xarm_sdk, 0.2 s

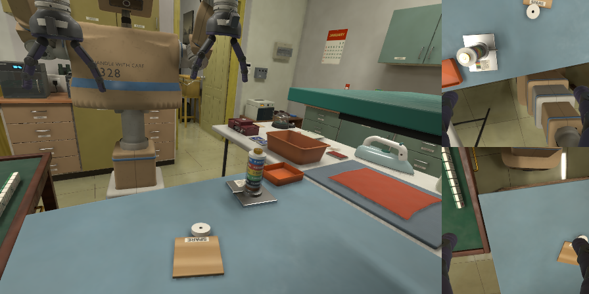R 437 -127 352, 0 0 -100, 0 100 0, 126, tips 0 -74 146, 0 74 147. L 457 244 398, 0 1 -100, 0 -100 -1, 126, tips 0 75 146, 0 -74 147. Base. Camera 1048 39 425, -87 33 -35, 32 94 8
right.set_servo_cartesian([436.6, -126.5, 352.4, 179.8, -0.1, -180.0])
right.set_gripper_position(850)
right.move_thumb(0.0, -74.4, 146.1)
right.move_index(0.0, 73.6, 146.7)
left.set_servo_cartesian([456.6, 243.6, 398.4, -179.7, 0.1, -0.1])
left.set_gripper_position(850)
left.move_thumb(0.0, 74.6, 146.0)
left.move_index(0.0, -74.1, 146.5)
base.move(0.0, 0.0, 0.0)

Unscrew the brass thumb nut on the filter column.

right.set_servo_cartesian([436.3, -121.4, 353.1, 180.1, 0.0, -180.0])
left.set_servo_cartesian([456.2, 249.1, 397.5, -180.0, 0.1, -0.1])
base.move(-0.3, -0.7, -0.1)
